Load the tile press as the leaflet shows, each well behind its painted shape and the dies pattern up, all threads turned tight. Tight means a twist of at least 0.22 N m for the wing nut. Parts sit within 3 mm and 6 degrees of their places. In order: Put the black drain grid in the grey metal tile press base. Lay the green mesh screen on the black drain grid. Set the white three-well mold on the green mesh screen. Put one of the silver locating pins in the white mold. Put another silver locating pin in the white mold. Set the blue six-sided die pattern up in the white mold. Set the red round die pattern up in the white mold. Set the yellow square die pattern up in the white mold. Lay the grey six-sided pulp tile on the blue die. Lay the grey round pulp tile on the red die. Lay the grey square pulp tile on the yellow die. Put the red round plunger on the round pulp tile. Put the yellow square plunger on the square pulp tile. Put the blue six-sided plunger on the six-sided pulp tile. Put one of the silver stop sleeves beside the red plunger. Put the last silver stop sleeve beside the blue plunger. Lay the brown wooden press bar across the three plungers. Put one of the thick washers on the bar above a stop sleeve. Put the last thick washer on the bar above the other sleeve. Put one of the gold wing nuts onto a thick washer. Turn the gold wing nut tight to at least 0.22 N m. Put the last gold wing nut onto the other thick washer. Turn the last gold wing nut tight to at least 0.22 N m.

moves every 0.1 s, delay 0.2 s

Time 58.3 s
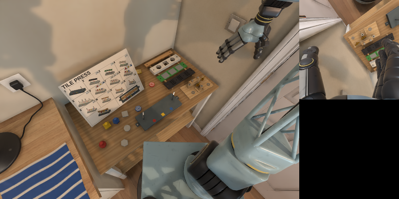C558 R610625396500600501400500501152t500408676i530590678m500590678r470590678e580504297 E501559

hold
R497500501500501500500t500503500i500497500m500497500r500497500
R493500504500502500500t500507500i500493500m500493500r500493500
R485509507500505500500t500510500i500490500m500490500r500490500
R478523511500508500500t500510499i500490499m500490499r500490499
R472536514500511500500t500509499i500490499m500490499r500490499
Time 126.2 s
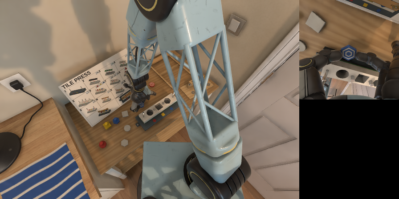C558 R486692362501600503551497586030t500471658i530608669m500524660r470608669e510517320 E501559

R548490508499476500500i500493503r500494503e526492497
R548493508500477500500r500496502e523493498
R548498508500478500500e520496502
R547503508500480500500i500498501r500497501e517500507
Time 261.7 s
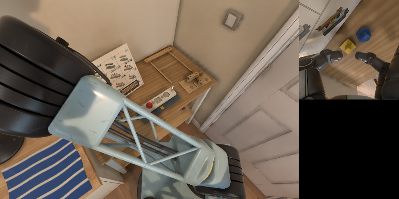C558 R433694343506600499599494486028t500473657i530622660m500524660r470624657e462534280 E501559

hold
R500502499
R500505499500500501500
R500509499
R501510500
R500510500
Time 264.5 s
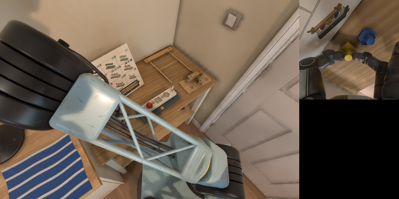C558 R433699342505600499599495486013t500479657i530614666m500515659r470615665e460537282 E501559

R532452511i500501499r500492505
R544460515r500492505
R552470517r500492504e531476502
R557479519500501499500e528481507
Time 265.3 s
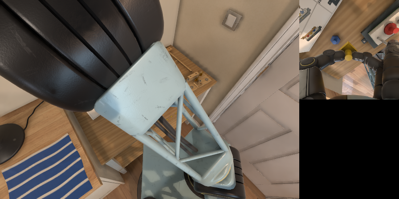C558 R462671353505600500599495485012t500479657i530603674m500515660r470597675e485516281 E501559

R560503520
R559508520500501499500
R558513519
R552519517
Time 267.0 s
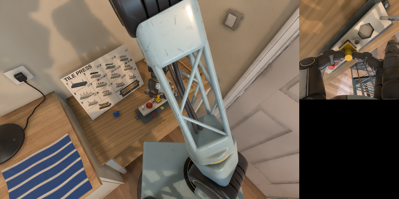C558 R511685370506600500599494485012t500479657i530603674m500515660r470594676e498518310 E501559

R501505500
R501505501
R500505500
R500505499
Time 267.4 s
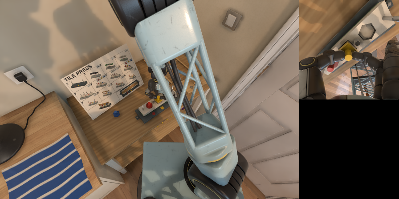C558 R511688370506600498599494486012t500479657i530603674m500515660r470594676e497520313 E501559

R500505500
hold
hold
R500500500
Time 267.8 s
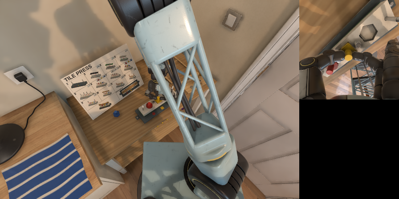C558 R511690370506600498599494486012t500479657i530603674m500515660r470594676e497521315 E501559

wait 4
Rt500502499i500502499m500496498
Rt500499500i500501500m500499500
Rm500501500
Rt500499500
Rt500499500i500499501m500501500
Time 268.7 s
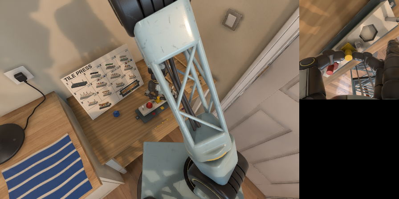C558 R511690370506600498599494486014t500478657i530603674m500516660r470594676e497521315 E501559

Rt500498500i500502499m500503500r500504498
Rt500494500i500506496m500508500r500509496
Rt500493501i500511492m500509500r500519490
Rt500496501i500512491m500505500r500517490
Rt500499500i500511492r500515490
Rt500501500i500516487r500512491
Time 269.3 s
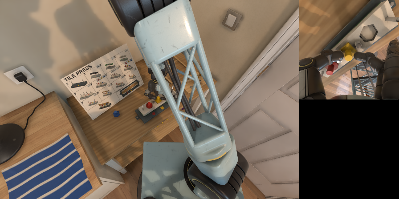C558 R511690370506600498599494486026t500474657i530606671m500523660r470603672e497521315 E501559

hold
R500492500i500510492r500507495
R499481499i500507494r500504497
R484475495500499500500i500504497
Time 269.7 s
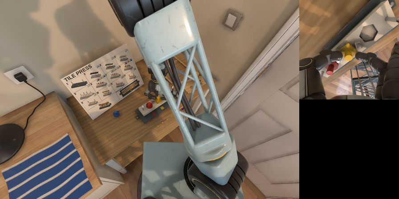C558 R511690370506600498599494486028t500473657i530617664m500525660r470620660e497521315 E501559

R463477489501497500500i500504496
R444483485501495499500r500502498
R438486482500494499500
R436489482500493500500
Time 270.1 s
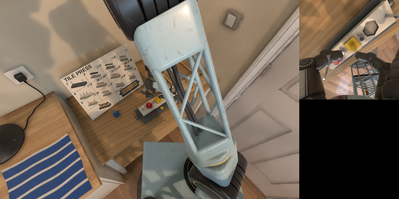C558 R504682368506600498599494488028t500473658i530622659m500525660r470622659e496516305 E501559

R436491483500493501500
R436494483500492501500
R436496483500492501500
R437504483500493501500
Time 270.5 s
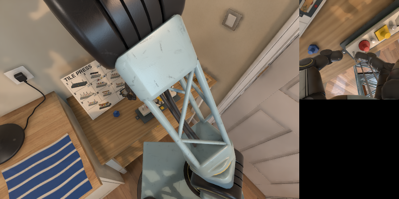C558 R476676360506600500600494498028t500473658i530625657m500525660r470623659e487516290 E501559

R440515483500493501500
R454529487500494501500
R470539492500495501500
R487538496500497501500
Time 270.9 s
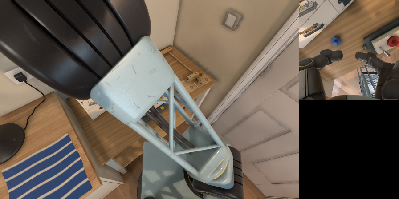C558 R451680352506600500599494508028t500473658i530625657m500525660r470623659e476523285 E501559

R495529499
R500517500
hold
hold
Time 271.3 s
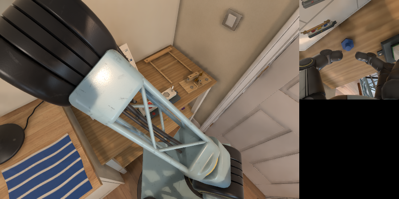C558 R445692350506600500599494512028t500473658i530625657m500525660r470623659e470529289 E501559

hold
hold
R500503500
R500505500500499501500
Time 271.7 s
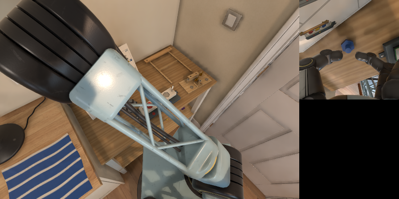C558 R445694351506600501599494512028t500473658i530625657m500525660r470623659e469530290 E501559

R501508500
R501509500
R501511500
R500511500
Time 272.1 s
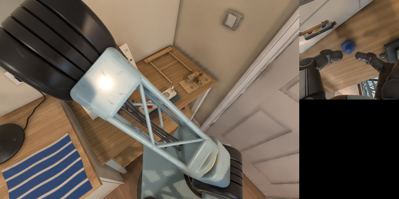C558 R445696351505600501599495512028t500473658i530625657m500525660r470623659e469531291 E501559

R500511500
R500509500
R500506500
hold
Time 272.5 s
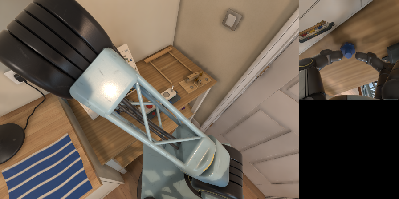C558 R445700351505600501599495512028t500473658i530625657m500525660r470623659e467533294 E501559

hold
hold
Rt500503500m500497500r500502498
Rt500505500m500495500
hold
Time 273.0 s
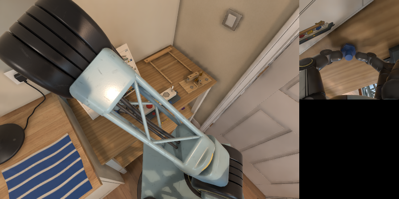C558 R445702351505600501599495512028t500473658i530625657m500525660r470623659e466534295 E501559

Rt500504500m500495500
Rt500503500m500495500
Rt500503500m500495500
Rt500503500m500499500
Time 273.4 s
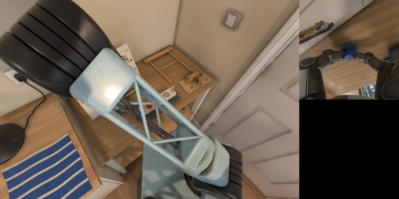C558 R445702351505600501599495512018t500478658i530625657m500519660r470622660e466534295 E501559

Rt500500499i500499501m500498499
Rt500502498i500495505m500494497r500499500
Rt500504497i500493506m500490495r500495504
R501494500500499500500i500493506r500492506
R502482500500497500500t500506498i500492506m500491496r500494505
R509468503500492500500i500492506r500496503
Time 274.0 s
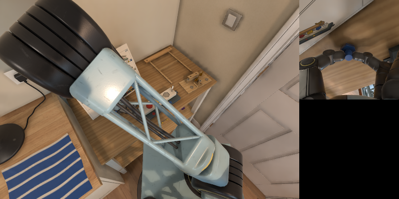C558 R445702351505600501599495513013t500479657i530620661m500516659r470616665e466534294 E501559

R520456507500486500500i500492506r500498501
R535458513500481499500i500492505m500491496
R550468518500477499500i500492505
R558481521500474499500i500493504r500496502e540478516
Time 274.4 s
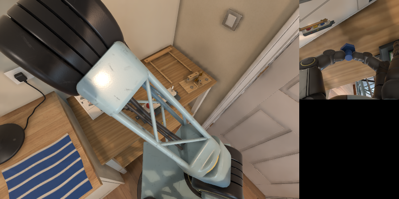C558 R449691352505600501597495523013t500480657i530612667m500516660r470609669e474526292 E501559

R560488522500473500500i500493504r500494503e540482520
R558491520500474500500
R555491519500475499500i500495502r500494503
R553491519500475499500r500494503
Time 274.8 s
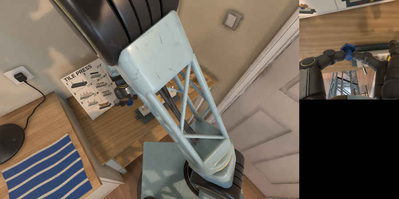C558 R470681360504600504583495555013t500480658i530603673m500516660r470605672e491516297 E501559

R551490519500476499500i500497501r500494503
R551491518500477499500i500496502r500495502
R548492517500479499500
R547495516500481499500e528496512
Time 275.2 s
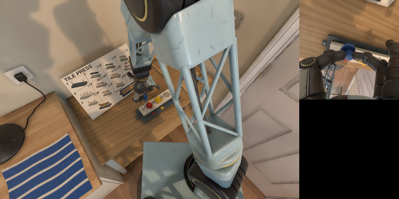C558 R492678369503600505559494581013t500480658i530598675m500516660r470598675e507511305 E501559

R546497517500482500500e527498513
R543504516499483500500
R540515515500485499500
R531523511500488499500
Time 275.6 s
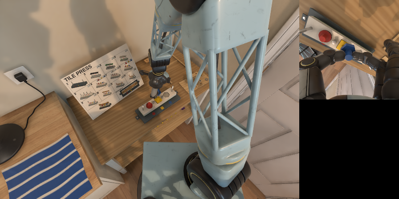C558 R514675377501600506530494595013t500480658i530594677m500516660r470595676e522509312 E501559

R517524506500492500500
R506518502500495500500
hold
hold
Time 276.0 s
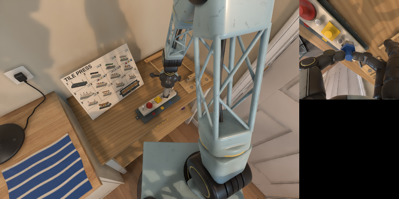C558 R524683381501600506516494599013t500480658i530594677m500516660r470595676e526512321 E501559

hold
hold
R500501500
R500502500500499500500
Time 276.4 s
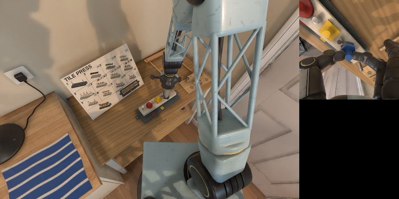C558 R524685381501600506514494599013t500480658i530594677m500516660r470595676e526514323 E501559

R501504500
R500506500500498500500
R500506500
R500505500
